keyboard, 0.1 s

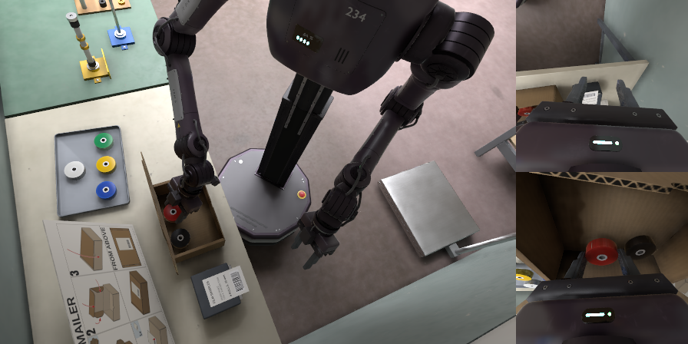R -118 995 317, -37 90 -24, 56 1 -83, 58. L 251 869 168, -22 88 -41, 38 -31 -87, 56. Base. Camera 1819, 13 90 42, 99 -15 0

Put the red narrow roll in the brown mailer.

R> f7 s1 z11
